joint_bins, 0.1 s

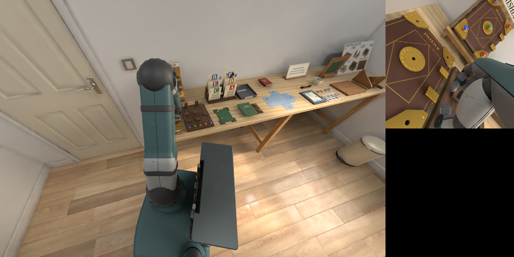R joints 82 30 120 -8 -16, 138 -519 89, -16 -5 -99, 36 -93 -1, 15, tips 17 26 107, 17 69 108, 6 43 73. Torso joints 679. Base. Head -82 52. Camera -49 99 774, 9 -61 -79, -99 -14 0

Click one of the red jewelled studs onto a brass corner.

136 127 129 127 135 43 128 127 128 128 128 128 128 128 129 128 128 128 128 128 128
